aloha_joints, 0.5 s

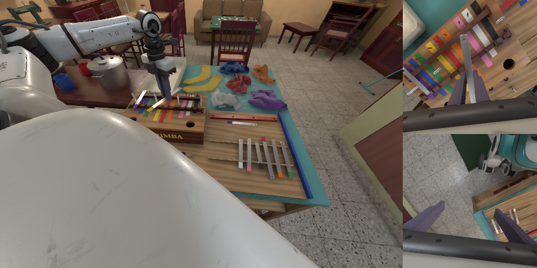R joints 5 136 27 104 -36 103 -150, 303 -319 496, 0 0 -100, 0 100 0, 128. L joints 117 83 -115 94 -86 91 17, 402 510 212, 0 -1 -100, 12 -99 1, 17. Torso joints 379. Base. Head 42 52. Camera 126 51 582, 46 41 -78, 67 -74 0
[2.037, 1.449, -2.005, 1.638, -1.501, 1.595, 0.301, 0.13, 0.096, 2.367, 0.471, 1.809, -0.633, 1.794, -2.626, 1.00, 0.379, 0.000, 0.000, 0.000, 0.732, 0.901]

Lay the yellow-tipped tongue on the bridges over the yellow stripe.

[1.979, 1.459, -2.068, 1.433, -1.509, 1.487, 0.583, 0.00, 0.097, 2.366, 0.470, 1.810, -0.634, 1.794, -2.626, 1.00, 0.380, 0.000, 0.000, 0.000, 0.730, 0.901]
